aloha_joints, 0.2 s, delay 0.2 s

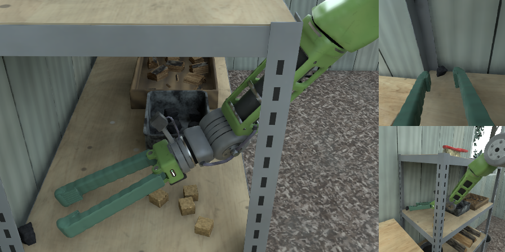R joints -34 56 88 137 40 24, 726 613 48, 44 83 -35, 89 -46 1, 56. Torso joints 32. Camera 187 848 605, 58 -59 -56, -71 -70 1
[-0.594, 0.985, 1.541, 2.391, 0.705, 0.419, 0.40, 0.032]

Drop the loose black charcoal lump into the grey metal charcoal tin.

[-0.610, 1.002, 1.525, 2.450, 0.703, 0.402, 0.40, 0.032]
